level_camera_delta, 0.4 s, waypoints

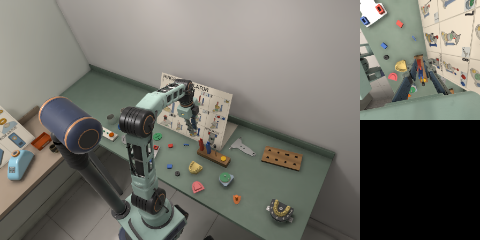R -120 1020 865, 1 100 -1, 53 0 85, 21. Base. Camera 1191, -13 73 67, 98 18 0

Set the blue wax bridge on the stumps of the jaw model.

R439569523501469502500 B500500500
